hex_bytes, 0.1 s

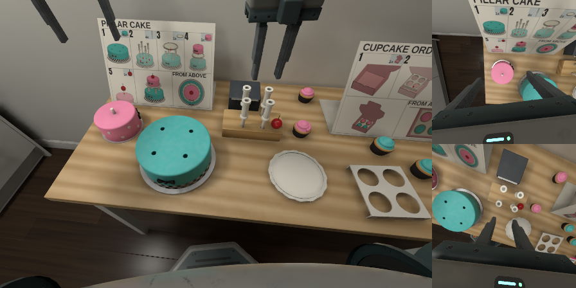R 122 265 403, 0 100 -1, 100 0 8, 46. L -339 237 529, 0 100 0, 100 0 8, 128. Camera 541, 0 81 59, 100 0 0

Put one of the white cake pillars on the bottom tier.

85B7C18CF800800800A3F800800800800800800000
